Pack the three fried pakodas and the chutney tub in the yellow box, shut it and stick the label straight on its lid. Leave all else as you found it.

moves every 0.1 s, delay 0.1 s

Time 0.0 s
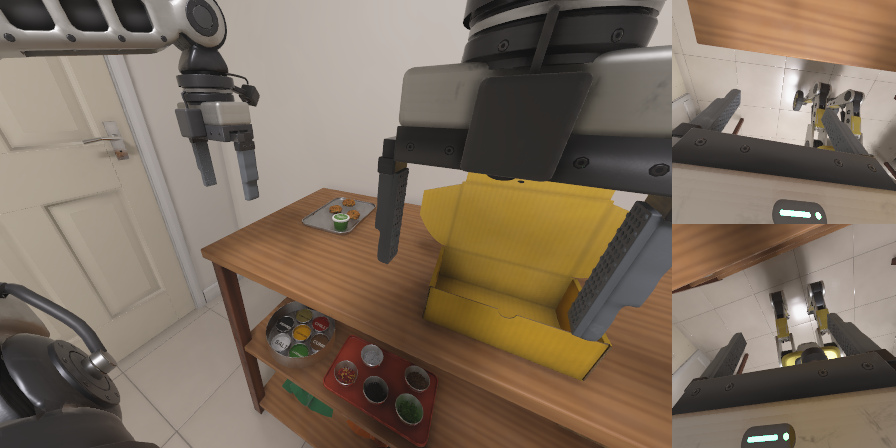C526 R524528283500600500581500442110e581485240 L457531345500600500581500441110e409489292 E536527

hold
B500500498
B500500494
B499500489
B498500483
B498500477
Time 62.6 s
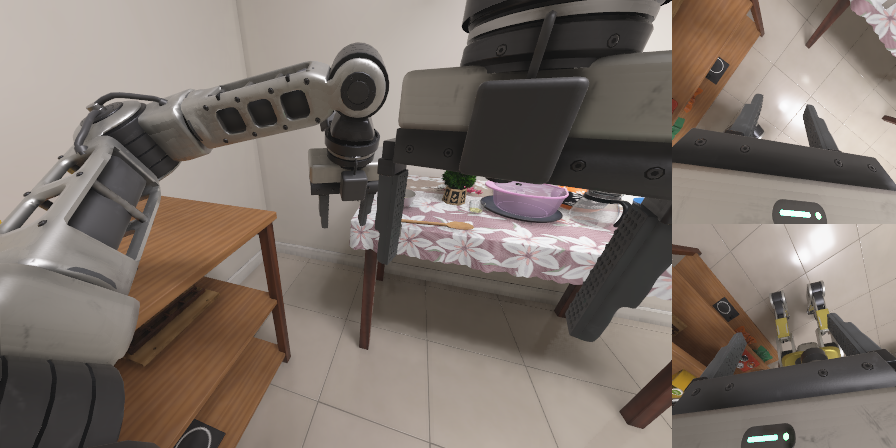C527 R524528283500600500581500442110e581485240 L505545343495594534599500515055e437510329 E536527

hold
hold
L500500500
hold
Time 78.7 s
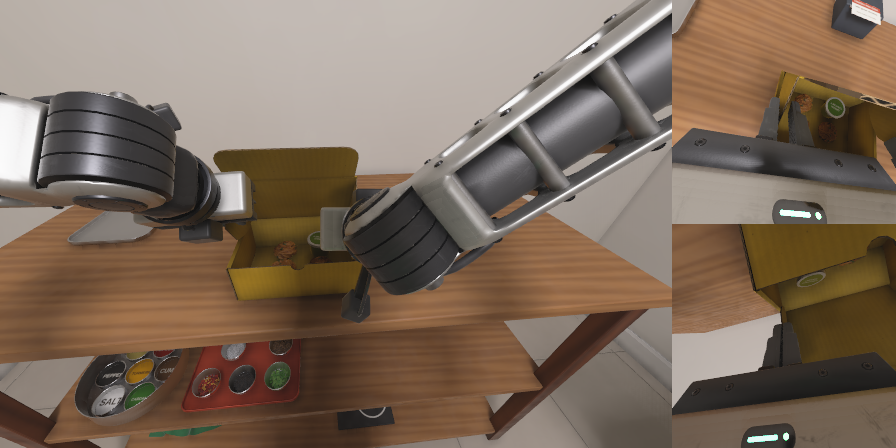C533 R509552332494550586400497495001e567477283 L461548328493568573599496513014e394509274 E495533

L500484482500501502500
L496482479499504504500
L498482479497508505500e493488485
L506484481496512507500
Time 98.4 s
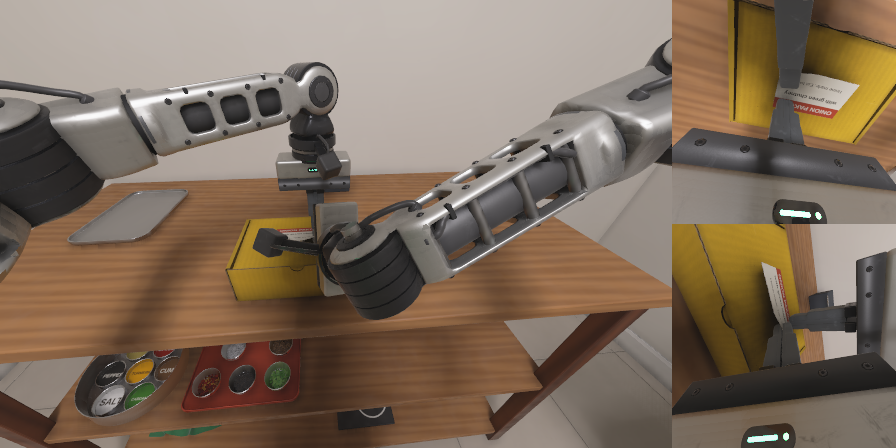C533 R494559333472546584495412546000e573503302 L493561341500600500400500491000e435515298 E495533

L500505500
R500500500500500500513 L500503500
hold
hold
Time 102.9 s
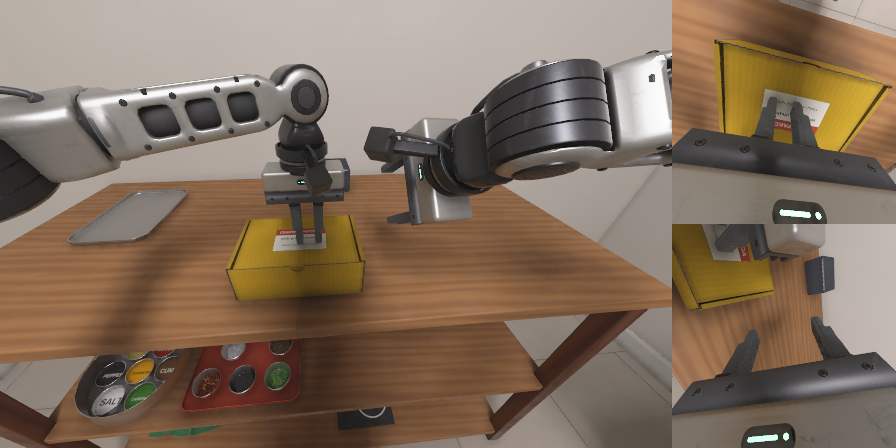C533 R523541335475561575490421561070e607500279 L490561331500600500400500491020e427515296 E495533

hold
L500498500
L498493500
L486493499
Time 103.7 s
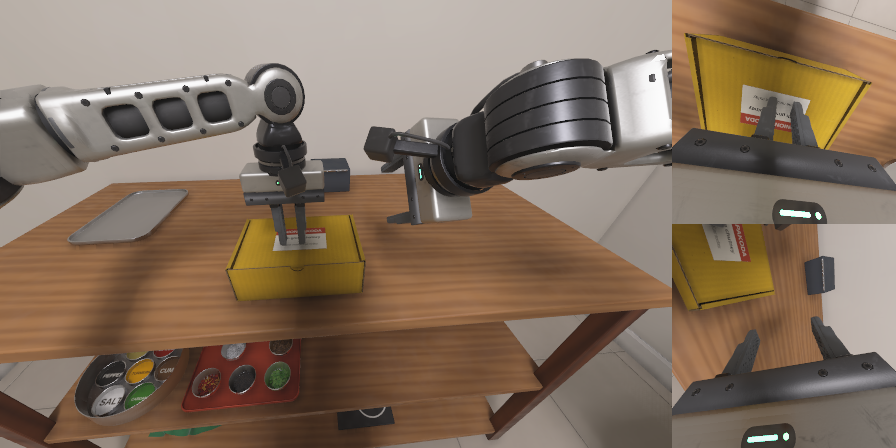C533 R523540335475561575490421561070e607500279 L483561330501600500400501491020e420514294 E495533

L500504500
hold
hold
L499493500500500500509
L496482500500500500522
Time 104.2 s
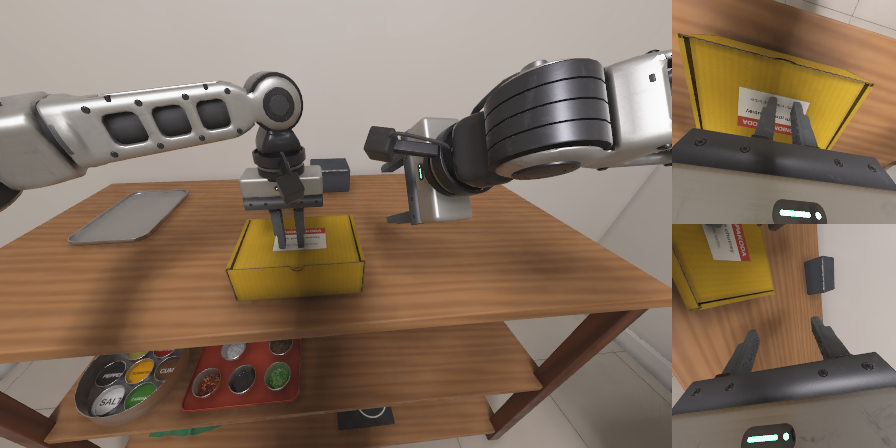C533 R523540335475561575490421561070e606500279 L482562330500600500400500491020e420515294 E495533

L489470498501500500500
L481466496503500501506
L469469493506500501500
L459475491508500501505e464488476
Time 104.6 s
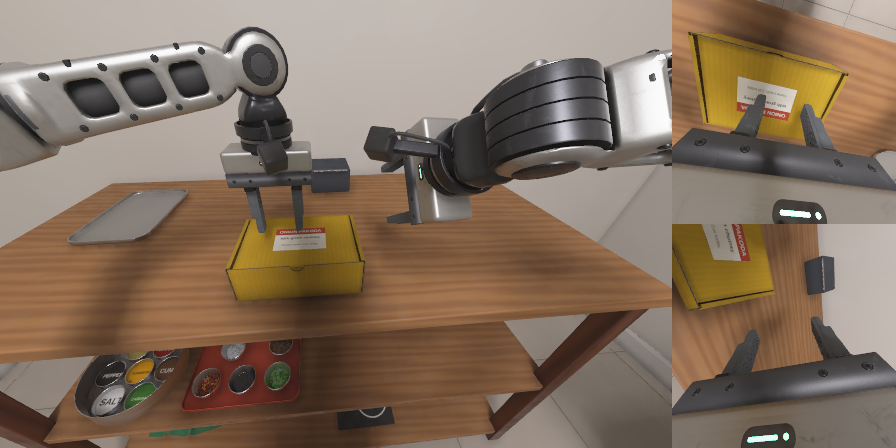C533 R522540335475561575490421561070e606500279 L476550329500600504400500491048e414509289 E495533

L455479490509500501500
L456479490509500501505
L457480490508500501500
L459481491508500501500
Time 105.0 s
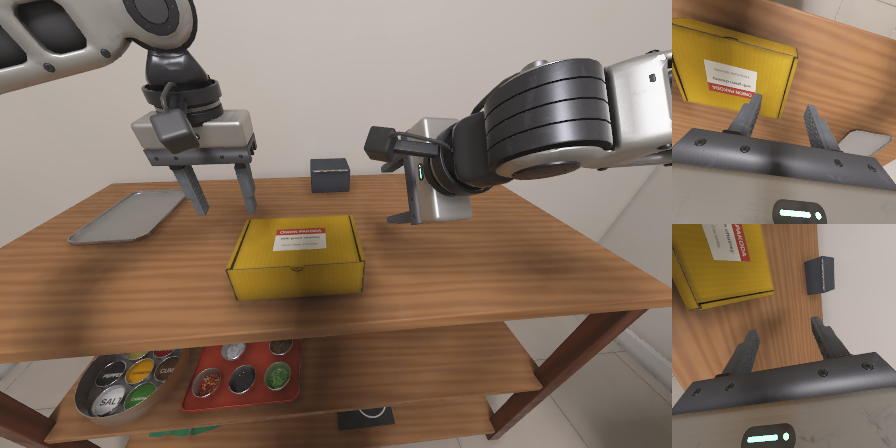C533 R523541335475561575490421561070e607500279 L457540324499598518400500491058e397508277 E495533

L467485493506500501500
L478489495504500500500
L489495497502500500500
L496498499501500501503
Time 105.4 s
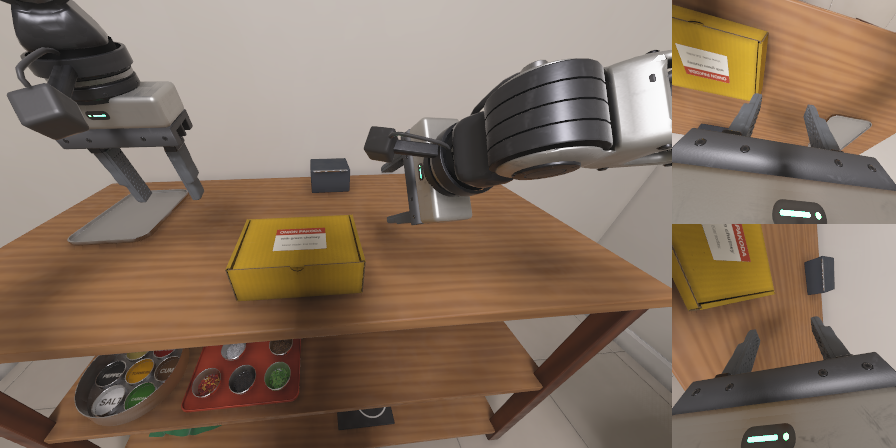C533 R523541335475561575490421561070e607500279 L445534322498597525400501491058e391509270 E495533

hold
hold
hold
hold
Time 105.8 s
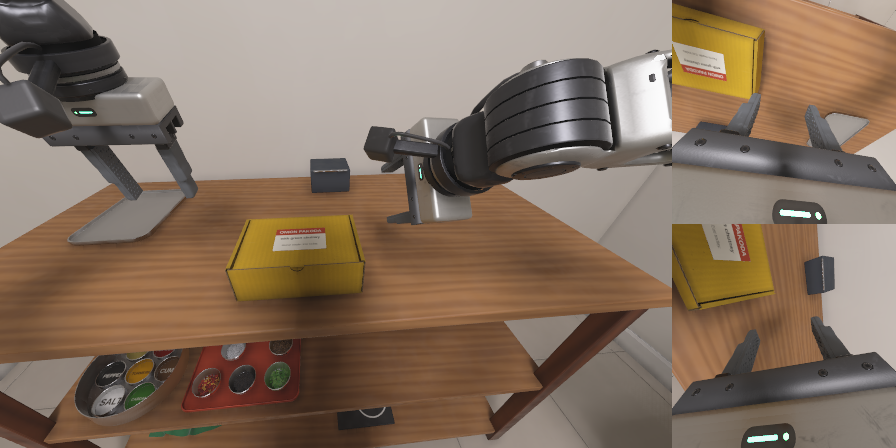C533 R523541335475561575490421561070e606500279 L444534321498596526400500491061e390509270 E495533

hold
hold
hold
hold
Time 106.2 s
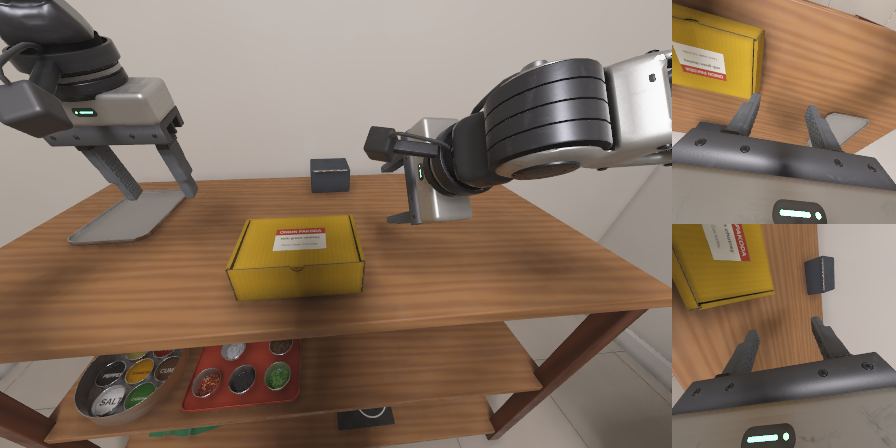C533 R523541335475561575490421561070e607500279 L444534322497596526400500491061e390509270 E495533

hold
hold
hold
hold
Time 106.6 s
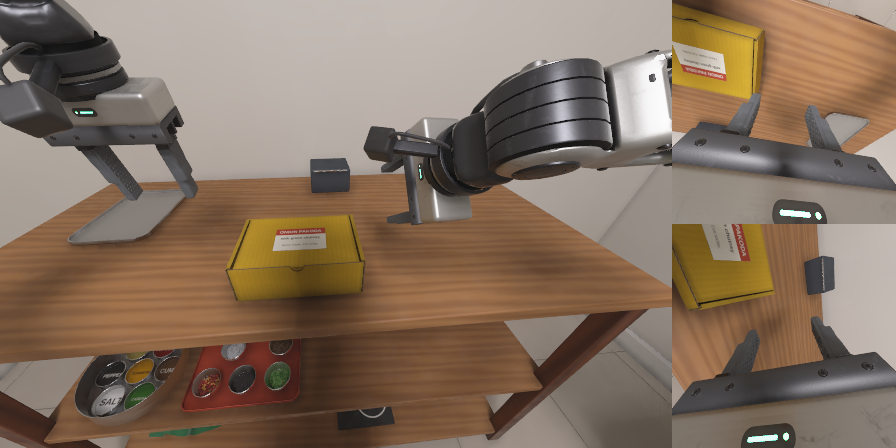C533 R523541335475561575490421561070e607500279 L444534322497596526400500491061e390509270 E495533

done
